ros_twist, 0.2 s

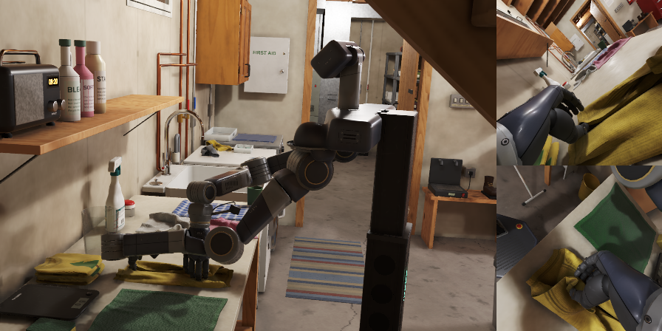R 391 192 34, 14 -38 -91, -31 86 -41, 25, tips 15 27 124, 21 67 125, 4 67 125, -13 65 122, -28 66 110. L 608 220 33, 22 -46 -86, -21 84 -51, 26, tips 15 -27 124, 21 -67 125, 4 -67 125, -12 -65 122, -28 -68 109. Base. Camera -256 1576 673, 34 -92 -20, -93 -36 4

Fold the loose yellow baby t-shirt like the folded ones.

right_twist: {linear: {x: 0.000, y: 0.000, z: 0.000}, angular: {x: 0.00, y: 0.00, z: 0.00}}
right_gripper: {position: 0.027}
right_thumb: {thumb_x: 0.001, thumb_y: 0.012, thumb_z: -0.004}
right_index: {index_x: 0.000, index_y: 0.000, index_z: 0.000}
right_middle: {middle_x: 0.000, middle_y: 0.000, middle_z: 0.000}
right_ring: {ring_x: 0.000, ring_y: 0.000, ring_z: 0.000}
right_little: {little_x: 0.000, little_y: 0.005, little_z: 0.000}
left_twist: {linear: {x: 0.000, y: 0.000, z: 0.000}, angular: {x: 0.00, y: 0.00, z: 0.00}}
left_gripper: {position: 0.027}
left_thumb: {thumb_x: -0.005, thumb_y: -0.022, thumb_z: -0.004}
left_index: {index_x: 0.001, index_y: 0.010, index_z: -0.002}
left_middle: {middle_x: 0.000, middle_y: 0.000, middle_z: 0.000}
left_ring: {ring_x: 0.000, ring_y: 0.000, ring_z: 0.000}
left_little: {little_x: 0.002, little_y: -0.005, little_z: 0.001}
cmd_vel: {linear: {x: 0.000, y: 0.000}, angular: {z: 0.00}}
